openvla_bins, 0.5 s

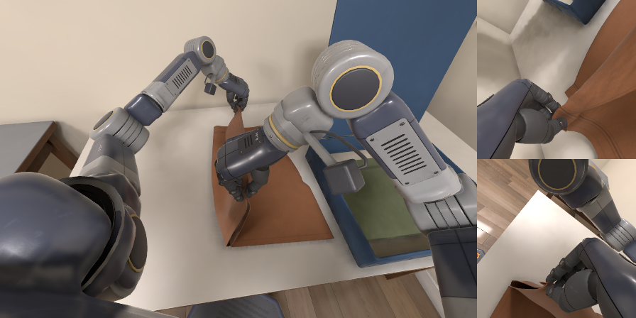R 5 63 354, 0 64 77, -100 5 -4, 0, tips 14 35 124, 21 49 125, 3 48 126, -13 47 122, -28 49 109. L -9 -188 720, -8 46 89, -100 1 -10, 0, tips 20 -46 123, 22 -60 127, 5 -44 124, -12 -47 122, -27 -49 109. Base. Head 25 50. Camera 1355, 0 -64 -77

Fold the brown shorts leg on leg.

125 128 128 128 128 128 0 128 128 128 128 128 128 128 128 128 128 128 128 128 128 128 125 128 128 128 128 128 1 128 128 128 128 128 128 128 128 128 128 128 128 128 128 128 131 123 128 128 128
